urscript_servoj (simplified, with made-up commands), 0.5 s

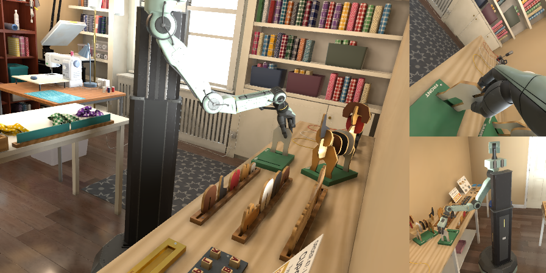R joints -97 34 71 18 -67 -51, -69 710 143, 14 24 -96, -78 62 4, 11, tips 17 39 149, 32 68 151, 5 70 150, -13 52 68. Torso joints 765. Base. Camera 1537 -10 632, -94 16 -31, 13 99 11
servoj([-1.6955, 0.5892, 1.2426, 0.3125, -1.1622, -0.8862])
rq_move(230)
set_thumb([0.017, 0.039, 0.149])
set_index([0.032, 0.068, 0.151])
set_middle([0.005, 0.070, 0.150])
set_ring([-0.013, 0.052, 0.068])
set_torso([0.765])
set_base([0.000, 0.000, 0.0000])

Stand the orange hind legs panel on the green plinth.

servoj([-1.6955, 0.5999, 1.2852, 0.3062, -1.2125, -0.8689])
rq_move(194)
set_thumb([0.020, 0.031, 0.148])
set_index([0.031, 0.081, 0.150])
set_middle([0.007, 0.082, 0.150])
set_ring([-0.013, 0.048, 0.079])
set_base([0.000, 0.000, 0.0003])
